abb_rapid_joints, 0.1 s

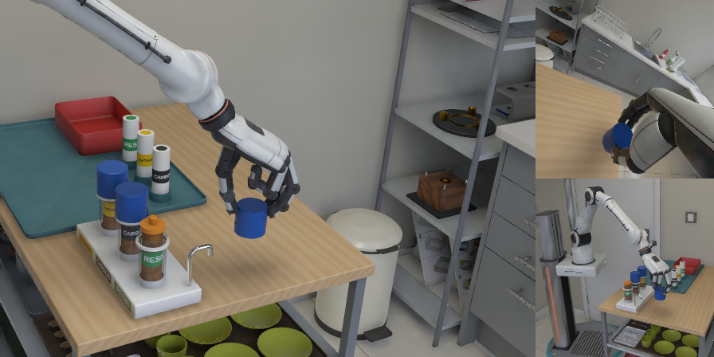R joints 37 30 94 -3 23 -9, 641 -400 152, 0 1 -100, 81 -58 -1, 49, tips 21 31 176, 34 101 179, 8 102 178, -14 61 80, -31 59 72. Torso joints 556. Base. Camera -385 -1318 915, 67 58 -46, 68 -73 8
MoveAbsJ [36.6,30.1,93.9,-2.8,22.6,-9.1], vmax, fine, tool0;
g_MoveTo 49.4;
Set_thumb [20.7,30.9,176.3];
Set_index [34.0,101.0,178.6];
Set_middle [8.4,102.2,178.3];
Set_ring [-14.3,61.2,79.7];
Set_little [-31.0,59.0,72.1];
Set_torso [555.6];
Set_base [0.0,0.0,0.0];

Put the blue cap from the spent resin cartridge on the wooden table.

MoveAbsJ [34.1,34.6,89.9,-20.5,22.0,14.7], vmax, fine, tool0;
g_MoveTo 34.4;
Set_thumb [24.6,66.0,166.3];
Set_index [31.4,81.7,174.0];
Set_middle [8.7,84.4,172.4];
Set_ring [-14.6,60.9,79.7];
Set_little [-30.2,58.6,72.6];
Set_base [0.1,0.0,0.0];
